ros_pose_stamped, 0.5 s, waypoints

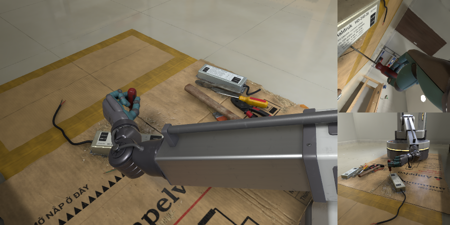R 798 95 174, 35 -93 -9, 94 34 5, 16, tips 14 30 122, 24 61 122, 7 62 122, -8 29 64, -17 31 56. Camera 325 434 655, 51 -53 -68, -72 -69 0
pose: {position: {x: 0.7982, y: 0.0950, z: 0.1737}, orientation: {x: 0.438, y: 0.594, z: -0.370, w: 0.564}}
gripper: {position: 0.0161}
thumb: {thumb_x: 0.0140, thumb_y: 0.0303, thumb_z: 0.1221}
index: {index_x: 0.0240, index_y: 0.0613, index_z: 0.1221}
middle: {middle_x: 0.0073, middle_y: 0.0616, middle_z: 0.1220}
ring: {ring_x: -0.0078, ring_y: 0.0287, ring_z: 0.0641}
little: {little_x: -0.0170, little_y: 0.0310, little_z: 0.0563}

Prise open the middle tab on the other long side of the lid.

pose: {position: {x: 0.7971, y: 0.0969, z: 0.1703}, orientation: {x: 0.485, y: 0.556, z: -0.421, w: 0.528}}
gripper: {position: 0.0009}
thumb: {thumb_x: 0.0221, thumb_y: 0.0744, thumb_z: 0.0940}
index: {index_x: 0.0204, index_y: 0.0416, index_z: 0.1151}
middle: {middle_x: 0.0049, middle_y: 0.0398, middle_z: 0.1107}
ring: {ring_x: -0.0083, ring_y: 0.0282, ring_z: 0.0637}
little: {little_x: -0.0163, little_y: 0.0308, little_z: 0.0580}
